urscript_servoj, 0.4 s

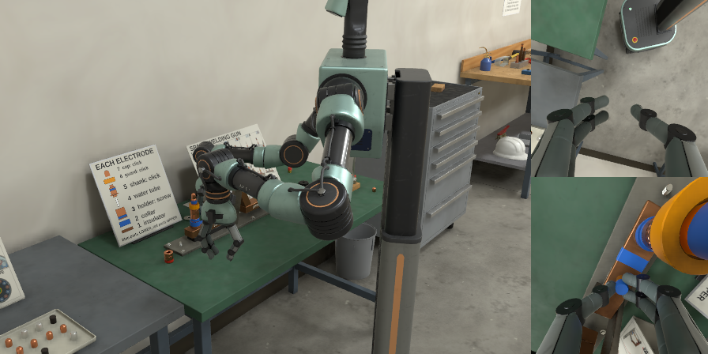R joints 26 -2 65 -4 -94 1, 543 -225 83, -5 -4 -100, 100 -1 -5, 5, tips 0 -11 145, 12 12 147, -12 11 146. L joints -12 65 129 64 -96 21, 342 365 260, -1 -2 -100, -97 25 1, 29, tips 0 24 145, 12 -22 146, -12 -22 146. Torso joints 826. Base. Camera -1 1560 940, 18 -92 -36, -98 -19 -1
servoj([0.4537, -0.0413, 1.1368, -0.0727, -1.6371, 0.0227]) # right
rq_move(244) # right
set_thumb([0.000, -0.011, 0.145]) # right
set_index([0.012, 0.012, 0.147]) # right
set_middle([-0.012, 0.011, 0.146]) # right
servoj([-0.2063, 1.1285, 2.2581, 1.1193, -1.6759, 0.3623]) # left
rq_move(196) # left
set_thumb([0.000, 0.024, 0.145]) # left
set_index([0.012, -0.022, 0.146]) # left
set_middle([-0.012, -0.022, 0.146]) # left
set_torso([0.826])
set_base([0.000, 0.000, 0.0000])

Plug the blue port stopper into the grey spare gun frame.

servoj([0.4647, -0.0373, 1.0899, -0.0685, -1.6089, 0.0238]) # right
rq_move(255) # right
set_thumb([0.000, 0.009, 0.135]) # right
set_index([0.012, -0.007, 0.138]) # right
set_middle([-0.012, -0.003, 0.140]) # right
servoj([-0.1836, 1.0915, 2.2517, 1.1023, -1.7155, 0.3486]) # left
set_index([0.012, -0.023, 0.146]) # left
set_torso([0.825])
set_base([0.000, 0.000, 0.0005])
